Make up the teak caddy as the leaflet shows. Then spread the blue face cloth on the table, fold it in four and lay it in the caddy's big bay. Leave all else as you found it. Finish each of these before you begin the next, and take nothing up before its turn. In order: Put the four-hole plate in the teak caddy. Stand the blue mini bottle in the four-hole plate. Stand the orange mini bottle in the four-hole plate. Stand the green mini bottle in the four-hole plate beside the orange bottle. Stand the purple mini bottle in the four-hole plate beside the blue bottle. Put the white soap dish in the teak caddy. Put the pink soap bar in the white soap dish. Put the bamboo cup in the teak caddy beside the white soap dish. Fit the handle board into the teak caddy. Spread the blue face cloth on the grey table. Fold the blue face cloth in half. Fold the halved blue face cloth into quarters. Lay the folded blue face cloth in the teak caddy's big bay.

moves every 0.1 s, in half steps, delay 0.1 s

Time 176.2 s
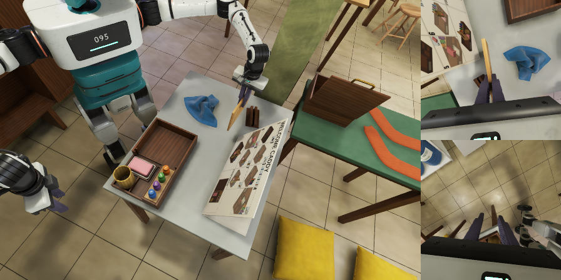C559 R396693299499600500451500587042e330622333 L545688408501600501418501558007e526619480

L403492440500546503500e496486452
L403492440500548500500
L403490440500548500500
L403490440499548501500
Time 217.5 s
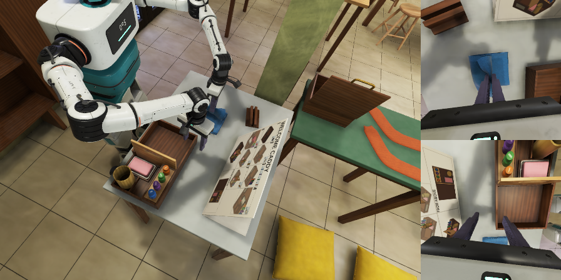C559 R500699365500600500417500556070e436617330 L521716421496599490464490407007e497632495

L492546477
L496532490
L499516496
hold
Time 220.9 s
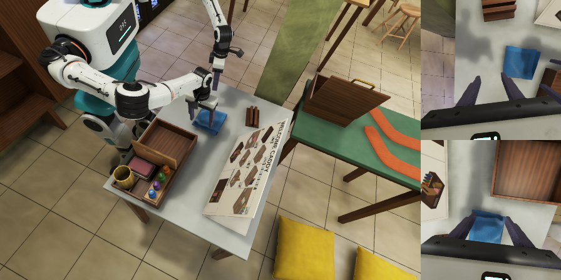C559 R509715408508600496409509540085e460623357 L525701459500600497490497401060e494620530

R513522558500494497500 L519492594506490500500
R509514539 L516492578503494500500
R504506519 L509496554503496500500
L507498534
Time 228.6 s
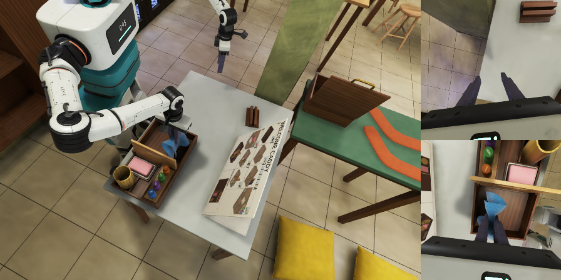C559 R480707372500600500409500541013e426620323 L529699481500600500498500400060e489620543

hold
hold
hold
hold
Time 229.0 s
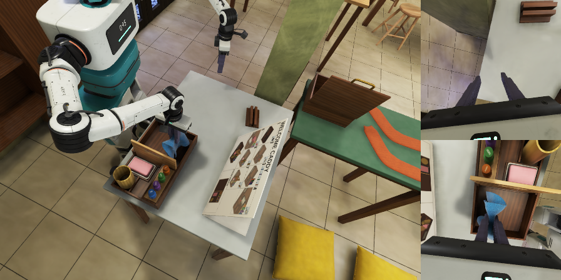C559 R480707372500600500409500541013e426620323 L529699481500600500498500400060e489620543

R497516503
R491530505
R486538508
R481538509
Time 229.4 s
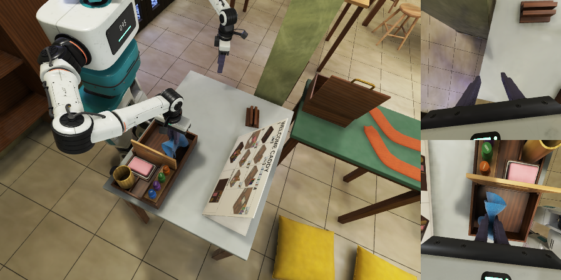C559 R479712373500600500409500540013e427621323 L529699481500600500498500400060e489620543

R476536512
R471532513
R468530513
R470530512
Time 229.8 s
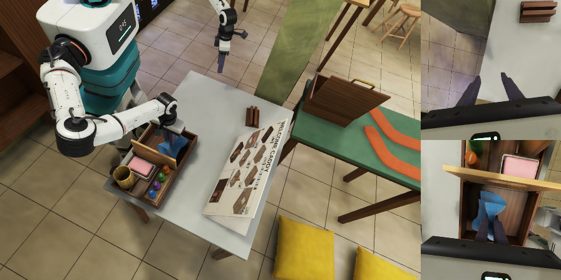C559 R473719376500600500409500541013e427625323 L529699481500600500498500400060e489620543

R474526510e500506500
R481520509 Le500494497
R490510507
R496504501
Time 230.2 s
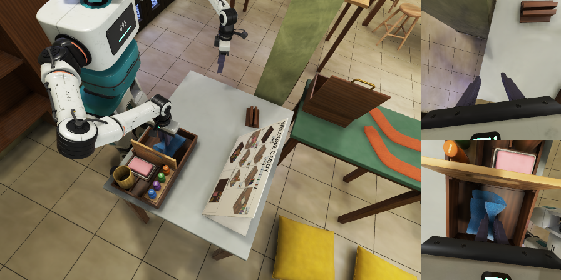C559 R468724378500600500409500541013e427627323 L529699481500600500498500400060e488620543

hold
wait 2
R500500500500500500540
R500500500500500500540
R499500501500500500540
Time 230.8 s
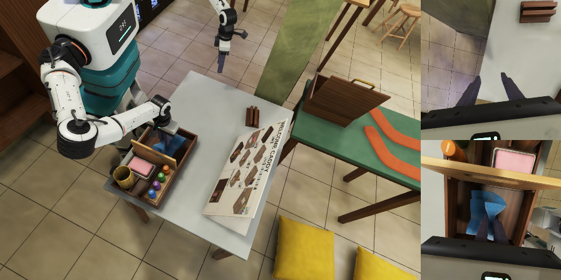C559 R468725378500600500408500540016e427627323 L529699481500600500498500400060e488620543

R500500500500500500540
R500500500500500500536
hold
hold
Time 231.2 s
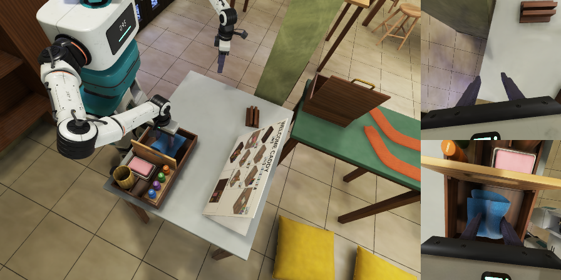C559 R468725378500600500408500540063e427627323 L529699481500600500498500400060e488620543

hold
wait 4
R500498500
R500480500
R500458500
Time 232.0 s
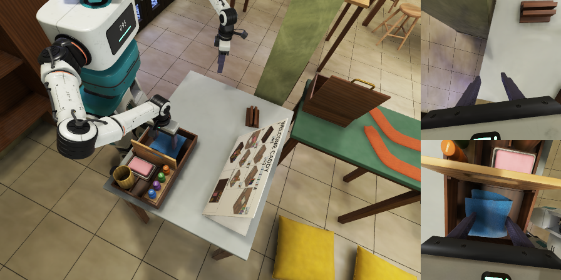C559 R468725378500600500409500540085e426627323 L529699481500600500498500400060e488620543

R500432500
R500410500
R494398508e482458498
R484394518e486454502
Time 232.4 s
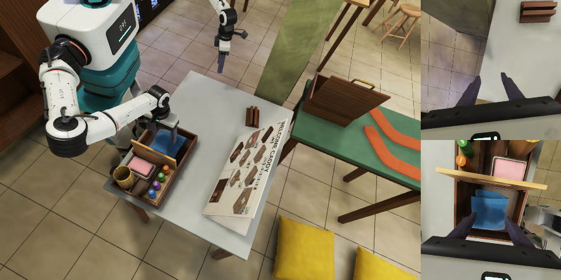C559 R468707378500600500409500540085e421619321 L529699481500600500498500400060e488619543

R466404534e490454507
R450420549e498460510
R447436555e507462513
R452452551e512466516
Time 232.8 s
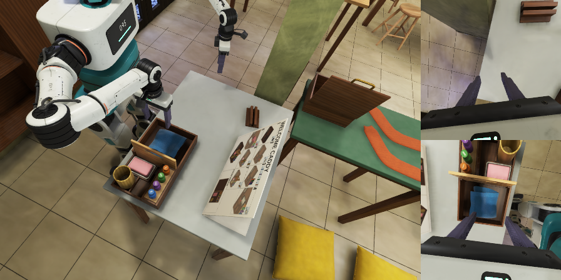C559 R459687386501600500408501540085e420610323 L529699481500600500498500400060e489619543

R462470538e509474513
R475482523
R488490511
hold
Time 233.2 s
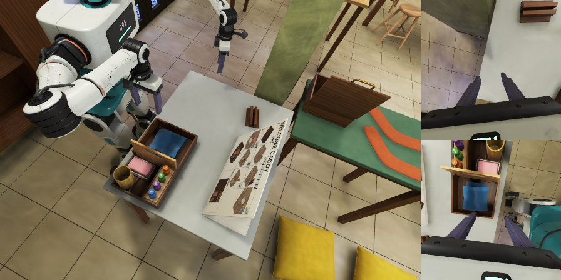C559 R452681394500600500409501540085e422605325 L529699481500600500498500400060e489620543

hold
hold
hold
R512514489500500500460
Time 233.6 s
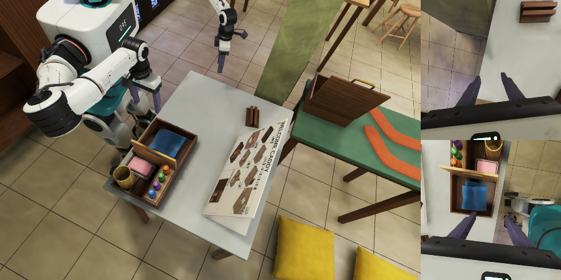C559 R452681394500600500408500540085e422606325 L529699481500600500498500400060e488620543

R525530477500500500460
R538546462500500500460
R548560449
R553574445
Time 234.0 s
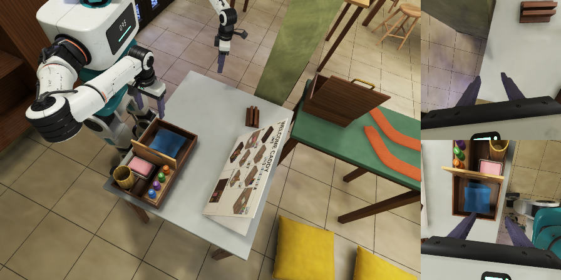C559 R459688387500600500408500540077e421613323 L529699481500600500498500400060e488620543

R550582448500500500460e499534490
R537582460499500499475
R522574477
R510556490
